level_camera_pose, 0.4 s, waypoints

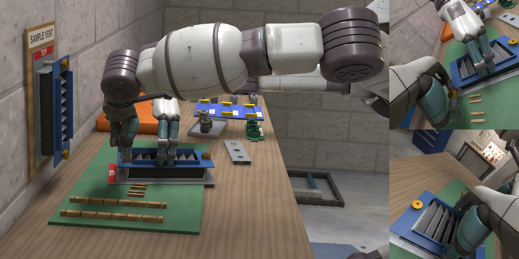R -52 442 1392, -3 100 -1, 13 -1 -99, 97, tips 21 0 153, 30 117 154, 6 118 154. L -144 430 1275, 1 100 2, 28 2 -96, 9, tips 24 -37 133, 27 -75 135, 9 -56 79. Base. Camera 512, 1 26 96, 100 -5 0
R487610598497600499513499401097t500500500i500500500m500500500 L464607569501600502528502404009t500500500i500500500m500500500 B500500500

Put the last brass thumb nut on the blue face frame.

R487613598497600499513500401082t502528500i500482501m499490500 L459608590500600502528502404000t500497499i501504498
